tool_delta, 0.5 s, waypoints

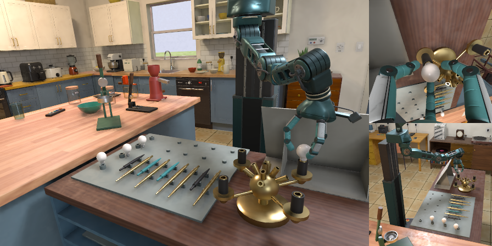R 331 310 628, -23 97 -11, -87 -26 -42, 53, tips 0 -35 153, 30 17 152, -31 18 152. Base. Camera 481, -2 31 95, 100 6 0

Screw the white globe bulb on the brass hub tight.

R500500500500500500491t500505500i496498500m504498500 B500500500
